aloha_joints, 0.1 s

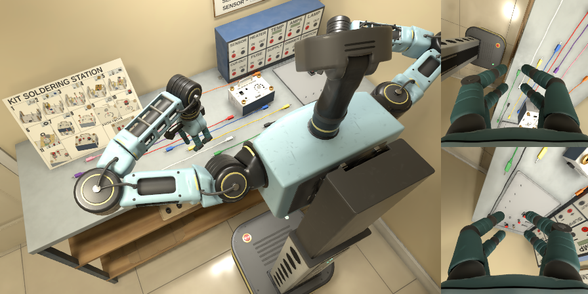R joints 100 80 -86 139 80 -102 21, 380 -315 211, 26 -26 -93, 82 57 7, 32, tips 19 -23 131, 19 25 131, -19 25 131, -19 -24 131. L joints 141 77 -121 143 -68 93 83, 295 239 221, 0 0 -100, 94 34 0, 21, tips 18 18 131, 19 -19 131, -19 -19 131, -19 19 131. Torso joints 668. Base. Camera -211 353 963, 51 -20 -84, -43 -90 -5
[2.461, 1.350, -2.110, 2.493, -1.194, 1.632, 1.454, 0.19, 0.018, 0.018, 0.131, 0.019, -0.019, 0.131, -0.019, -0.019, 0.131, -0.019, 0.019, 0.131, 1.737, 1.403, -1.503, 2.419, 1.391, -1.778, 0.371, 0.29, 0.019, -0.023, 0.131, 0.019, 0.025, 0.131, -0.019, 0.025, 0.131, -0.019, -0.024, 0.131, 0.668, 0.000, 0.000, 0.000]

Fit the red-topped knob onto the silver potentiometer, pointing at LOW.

[2.460, 1.346, -2.110, 2.492, -1.196, 1.631, 1.455, 0.19, 0.019, 0.018, 0.131, 0.019, -0.019, 0.131, -0.019, -0.018, 0.131, -0.019, 0.019, 0.131, 1.714, 1.622, -1.491, 2.358, 1.327, -1.742, 0.097, 0.28, 0.019, -0.024, 0.131, 0.019, 0.024, 0.131, -0.019, 0.024, 0.131, -0.019, -0.024, 0.130, 0.668, 0.000, 0.000, 0.000]
